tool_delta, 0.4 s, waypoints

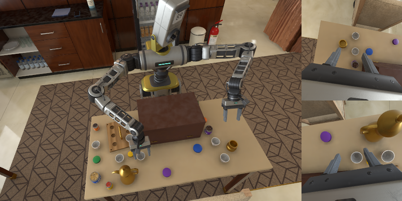R -95 980 400, 7 95 -29, -97 0 -24, 71. L 421 846 549, 3 87 -48, -100 0 -7, 64. Base. Camera 1105, -4 77 64, 100 5 0

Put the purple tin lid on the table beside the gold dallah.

R572377586485505547500 L499500500500500500500
